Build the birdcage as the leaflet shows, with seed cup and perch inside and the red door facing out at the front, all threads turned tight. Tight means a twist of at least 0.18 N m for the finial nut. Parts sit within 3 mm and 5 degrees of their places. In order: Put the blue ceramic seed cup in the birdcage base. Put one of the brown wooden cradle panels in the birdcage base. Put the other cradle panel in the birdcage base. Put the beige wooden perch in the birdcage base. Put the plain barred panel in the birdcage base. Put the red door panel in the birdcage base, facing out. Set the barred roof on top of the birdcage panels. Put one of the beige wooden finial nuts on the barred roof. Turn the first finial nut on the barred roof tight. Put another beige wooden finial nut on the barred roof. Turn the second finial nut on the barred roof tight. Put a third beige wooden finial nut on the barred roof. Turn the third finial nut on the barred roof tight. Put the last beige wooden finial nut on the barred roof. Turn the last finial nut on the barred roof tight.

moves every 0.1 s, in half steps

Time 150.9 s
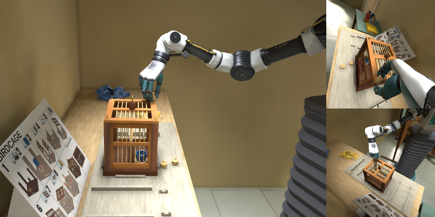C521 R495597541500600501451501413030t515524625i524569625m506569625r490540566l478539560e584564557

R503496497497448500500
R504496499500460500500
R506494500500462500500
R504494499501464501500
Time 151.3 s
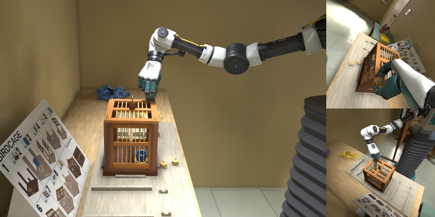C521 R495597541500600500478500402030t515524625i524569625m506569625r490540566l478539560e575556548

R506496497500466500500
R507496496500478500500
hold
R507496499503498500500
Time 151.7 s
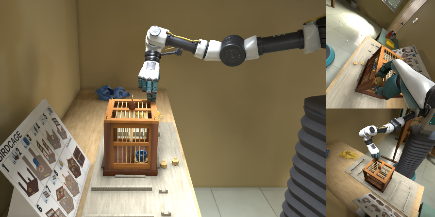C521 R495597541500600500491500400030t515524625i524569625m506569625r490540566l478539560e570547543

hold
hold
R507494499t500502500i500499500m500499500
R507494499500502500500t500506500i500495500m500495500
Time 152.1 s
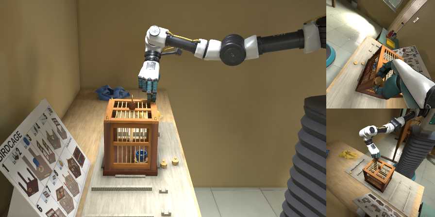C521 R495597541500600500491501400028t515526625i524569625m506569625r490540566l478539560e570547542

R507494499500504500500
R507496499500506500500t500505500i500495500m500495500
R507496499500510500500t501506498i499498499m500498499
R506496500500524500500t502520493i498491497m499492496r500500498l501501498
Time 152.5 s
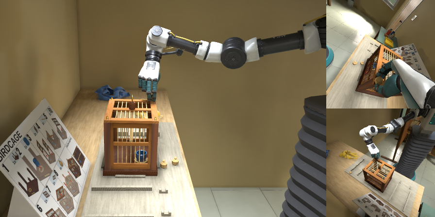C521 R495597541501600501485501401019t515530624i524565625m506564625r490540566l478539560e571550544

R506496500500540500500t504530487i498486495m499487494r500500497
R504496499500558503500t504530487i498484495r500500497l501500497
R506496497500570503500t505530487i497483494m500487495r500500497l500500497
R506494497499578501500i497483494r500500497
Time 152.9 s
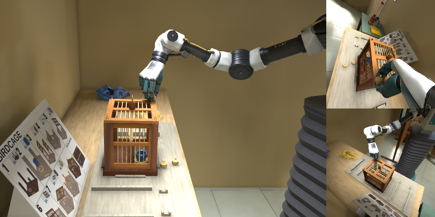C521 R495597541500600501446501416016t514533623i524564625m506563624r490540562l479540556e582563555

R504494496497586500500t504528488i497484494m500488495r500500497l500500498
R504496496500592500500t504524490i498486495m500490495r500500497l501501498
R504496496500598500500t504521492i497488496m500491496l501501498
R501494496500600500500t505519493m500492497r500501497l500501498
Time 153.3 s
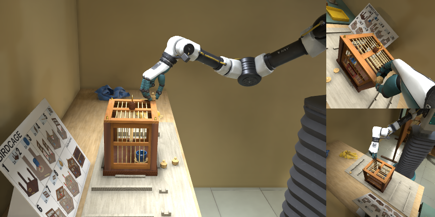C521 R496597541501600500407501465016t513533623i524564625m506563624r490540559l479541553e593571562

R501494496499602501500i498489497m500492497l500500498
R501496499501608501500t505518494m500493497l500501498
R501496499501612501500r499501499
R500494497501612499500l500501499
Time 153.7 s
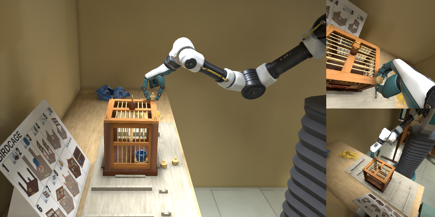C521 R496597541499600499407500537017t515532624i525564625m506563624r490541556l479542551e593580548

R501496499501612499500
R501496499501612499500r500502499
R501494499501612499500t504520493
R501494499501612499500
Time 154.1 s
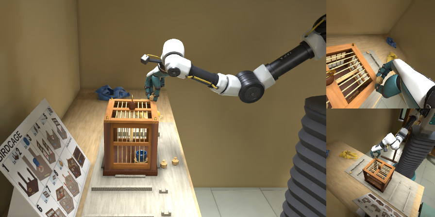C521 R496597540499600499460501591017t514531624i524564625m506562624r490543556l478542551e584577526

R503494500503600497500
R503494500503582497500
R503494500501568499500
R504494501500558500500
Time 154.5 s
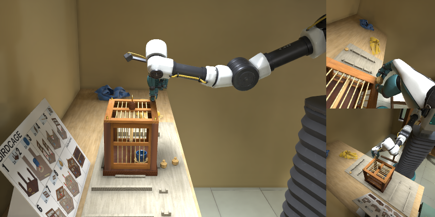C521 R495597540499600500514500599016t513531624i524563625m506562624r490543556l478542551e574563515

R504494501499538499500
hold
hold
R506494500501498499500t506520493m500495498
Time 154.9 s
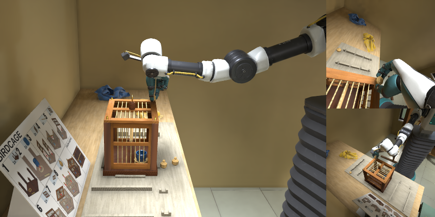C521 R495597540499600499525501597016t513531624i524563625m506562624r490543556l478542551e570556513

R506494500501490499500t503510497i499495498m500497499
R504494501501478499500t500499500i500501500m500501500
R504494501501456499500t499498500i500502500m500502500
R503494500501434499500t499497500i500505500m500505500
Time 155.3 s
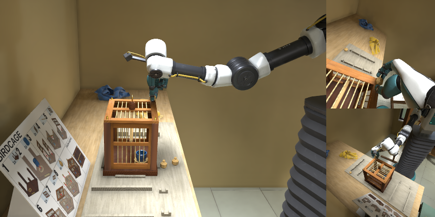C521 R495597541499600500504500600022t513528624i524565625m506564624r490543556l478542551e573563515

R504494499501420499500t500498500i500504500
R504494499500406500500m500502500
R504494499500392500500
R504494499500384500500t500499499
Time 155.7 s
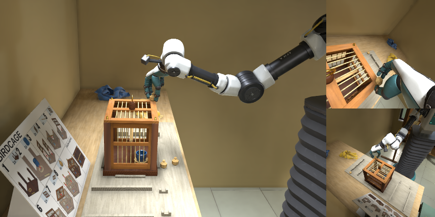C521 R495597541500600500440500580027t513526624i524568625m506567624r490543556l478542551e584578527

R503494497500382500500t501499500i500501500m500501501r500499502l500499501
R503494497500382500500m500502501r500498506l501498505
R503494497500382500500r500498504l500498504
R503494497500384500500t501499500r500498506l500500504
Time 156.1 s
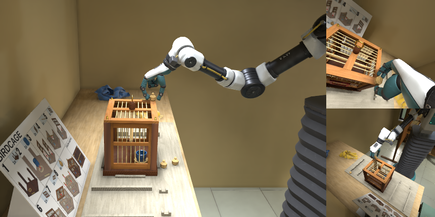C521 R496597541500600501400500510029t514525624i524569625m506569625r490541560l478540555e593580549

R503494497497386500500i499500500r500499505l500499504
R501494499497394500500l501499504
R500494500497402500500r500500502
R500494497497422500500r500500501
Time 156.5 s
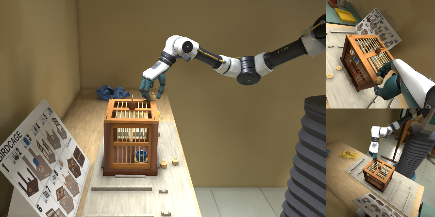C521 R496597541500600501419501441030t515524624i523569625m506569625r490540565l479539559e592570562

R500494497497456500500r500500501
hold
hold
hold
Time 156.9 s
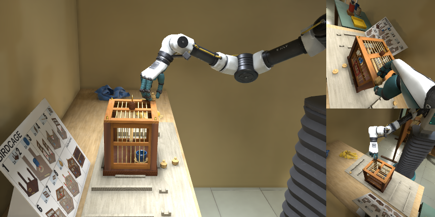C521 R495597541500600500427500432030t515524624i523569625m506569625r490540566l479539559e589567561

hold
hold
R501496499
R500496500
hold
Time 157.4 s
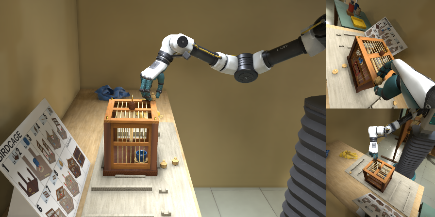C521 R495597541500600500426500432030t515524624i523569625m506569625r490540566l479539559e589567561

hold
hold
R504498499t500510500i500491500m500490500
Rt500511500i500490500m500489500
R503498497t500511500i500490500m500490500
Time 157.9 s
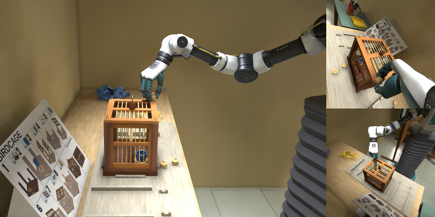C521 R495597541500600500426500432019t515529625i524564626m506563626r490540566l479539559e589567561

Rt501507498i499498499m500499498r500500499
R504500499t503522491i498492496m500493494r500500497l500501498
Rt504534483i497486493m499487491l501500497
Rt504533484i498484494m499485493r500500497l501500497
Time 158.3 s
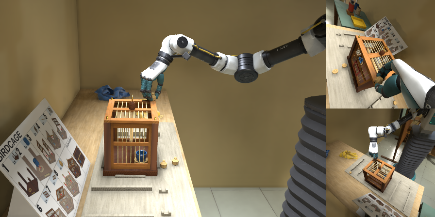C521 R495597541500600500426500432016t515532623i524563625m506562624r490540564l479539557e589567561

R503498497500502500500t504533484i497482493m499484493r500500497l501500498
R501496496500506500500t504532485m500484494r500500497l500500498
R501496496500514500500r500500497l500500498
R501496496500536500500i497481493r500500497l500500498
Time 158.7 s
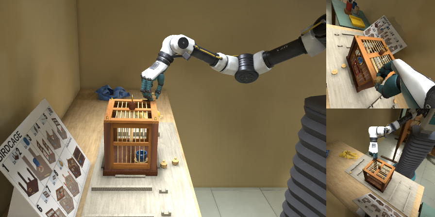C521 R495597541500600500423500436015t515532623i524563625m505561624r490540560l479539555e590568561

R501498496500558500500
R501498496499566501500t504533485r500501498l500501498
R501498496499562501500
R500498497500558500500
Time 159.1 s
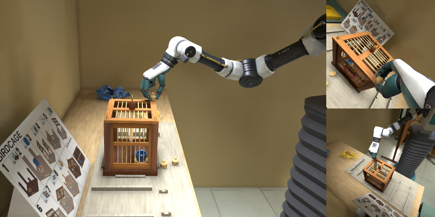C521 R496597541500600499404500471015t514532623i525562625m505561624r490541558l479540552e594573561

R500498497501556499500r499501499l500501499
R500498497503556500500
R500498497501558501500
R500496497500558500500r500501499l500501499
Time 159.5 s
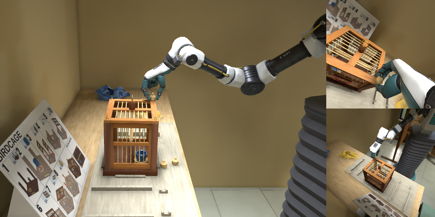C521 R496597541500600500400500510014t513532623i525562625m505561624r490541557l478541551e593579552

R499496499500554500500
R499498499501536499500t508533484r500502499
hold
R500496500500504500500
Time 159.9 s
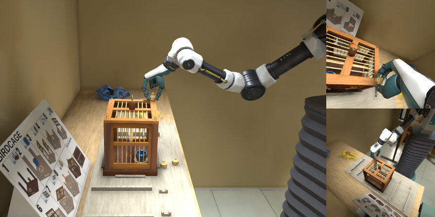C521 R495597540500600500406500534014t511532623i525561624m505561625r490543556l478542551e591581544

hold
Rt510534484
R500496500500508500500
R500496500500520500500
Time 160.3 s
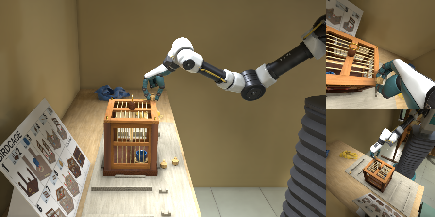C521 R495597541500600500407500536014t512532623i525561625m505561625r490543556l478542551e591581544

R500498500500530500500
R500498500501532501500
R500496500501526501500t511534484
R500496500501516499500
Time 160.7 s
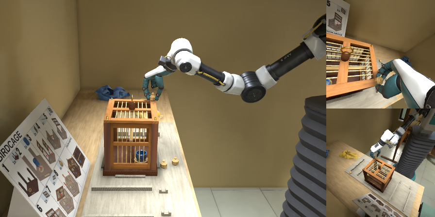C521 R495597541500600500415500553014t512532623i525561624m505561625r490543556l478542551e590581538

hold
R500496500500502500500
hold
R500496500500502500500
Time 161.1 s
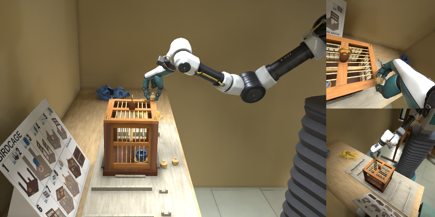C521 R495597541500600500416500555015t513532623i525561625m505561625r490543556l478542551e589581537

R500496500500514500500t512535484i495482493
R500496500500528500500
R500498500501536501500
R501498499501534501500
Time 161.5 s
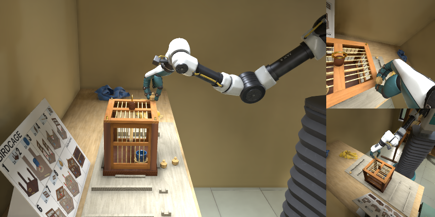C521 R495597541500600500425500567015t514531624i522563625m506559624r490543556l478542551e588580534

R499496496500522500500t511535483i498481492m500488494
hold
R499498496500504500500
hold
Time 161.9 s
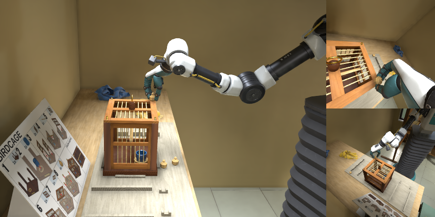C521 R496597541501600500432500573015t513531624i522562625m506559624r490543556l478542551e586580531

hold
Rt506519494i499490497m499494497
R499496496500498500500t500499500i500499500m500499500
Rt500498500i500502500m500502500
Rt501496500i500504500m500504500
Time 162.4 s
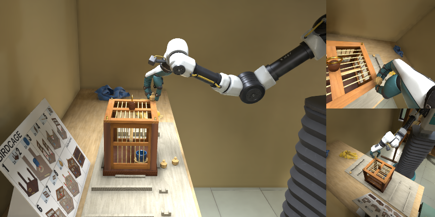C521 R495597541501600500431500573019t512529624i522564625m506561625r490543556l478542551e586580531

R500496497500498500500t502490500i500511500m500511500r500499502l500499501
R500492497t503490500m500512500r500496504l501497503
R503470500t502494500i501505500m500508500r500499505l500499504
R506448497t501499500i501500500m500503501r500499503l500499503
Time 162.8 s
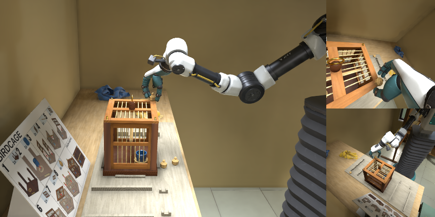C521 R495596540501600500431500572039t515519624i523574625m506573624r490541559l478540553e586579531

R509440492501486501500t500501500m500500501r500501504l501499506
R513450485504470499500
R516464485504464496500t500501500r500501503
R513472485503464497500r500500502
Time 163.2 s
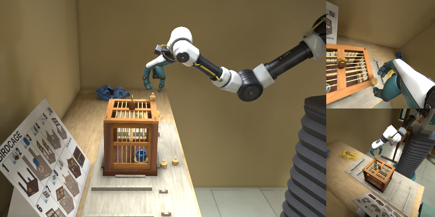C521 R497586539501600502420500560038t515520624i523573625m506573625r490542564l479539559e585578533

R514480483503464497500
R520490478503462497500r500499501
R532502466503450494500r500499501
R543514458504438493500
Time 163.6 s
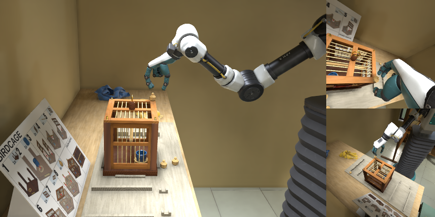C521 R500585534503600505407501536037t515520624i523573625m506573625r490541565l479539559e588580537

R551530453503430492500
R554542453503428492500
R556556454501426493500
R556566454501426493500
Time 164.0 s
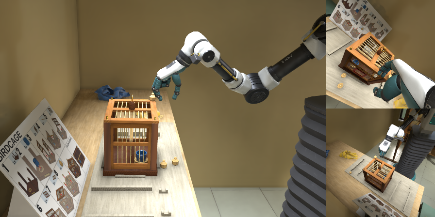C521 R510593525504599510401506486037t515520624i523573625m506573625r490540566l479539559e597584546

R553576457499426493500
R549580461497426494500
R540586464494426494500
R530590465493426496500
